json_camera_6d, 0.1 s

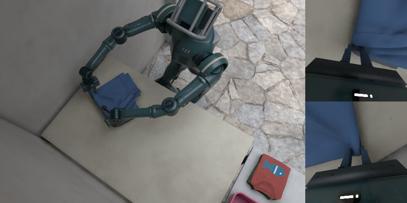R -393 -58 1597, -1 53 85, -81 49 -32, 26. L -248 125 1520, -22 24 94, 79 -53 32, 26. Base. Camera 1498, -4 -38 -92
{"right": {"position": [-0.393, -0.058, 1.597], "rotation": [0.581, 0.693, -0.428, -0.814, 0.487, -0.317], "gripper": 0.026}, "left": {"position": [-0.248, 0.125, 1.520], "rotation": [-0.576, -0.815, 0.072, 0.786, -0.527, 0.322], "gripper": 0.026}, "base": [0.000, 0.000, 0.000]}

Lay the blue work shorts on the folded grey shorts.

{"right": {"position": [-0.393, -0.059, 1.593], "rotation": [0.581, 0.693, -0.428, -0.814, 0.487, -0.317], "gripper": 0.026}, "left": {"position": [-0.248, 0.124, 1.517], "rotation": [-0.574, -0.816, 0.070, 0.786, -0.526, 0.325], "gripper": 0.026}, "base": [0.000, 0.000, 0.000]}
